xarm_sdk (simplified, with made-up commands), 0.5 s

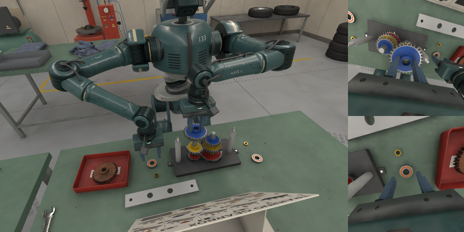R 386 -228 855, -1 0 -100, 1 -100 0, 55. L 405 -47 991, 0 -1 -100, 0 -100 1, 34. Base. Camera 873 -216 1443, -77 14 -62, 21 98 -3
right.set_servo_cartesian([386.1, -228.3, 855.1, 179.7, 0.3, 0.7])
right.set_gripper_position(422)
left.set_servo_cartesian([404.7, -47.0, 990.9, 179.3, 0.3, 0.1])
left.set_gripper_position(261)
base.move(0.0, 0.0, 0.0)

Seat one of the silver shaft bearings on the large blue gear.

right.set_servo_cartesian([386.4, -228.6, 843.6, 179.8, 0.1, 0.6])
left.set_servo_cartesian([403.8, -47.0, 987.6, 179.3, 0.2, -0.2])
left.set_gripper_position(11)
base.move(-0.1, -0.2, 0.0)
